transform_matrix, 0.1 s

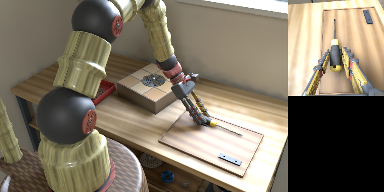R 650 -60 39, 1 -64 -77, -100 -1 0, 38. Base. Camera -290 -450 849, 66 48 -57, 57 -82 -3
matrix: 0.004 -1.000 0.008 0.650 -0.770 -0.008 -0.638 -0.060 0.638 -0.004 -0.770 0.039; gripper: 0.038
base: 0.000 0.000 0.000

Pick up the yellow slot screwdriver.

matrix: 0.000 -1.000 0.013 0.651 -0.770 -0.008 -0.638 -0.060 0.638 -0.010 -0.770 0.039; gripper: 0.029
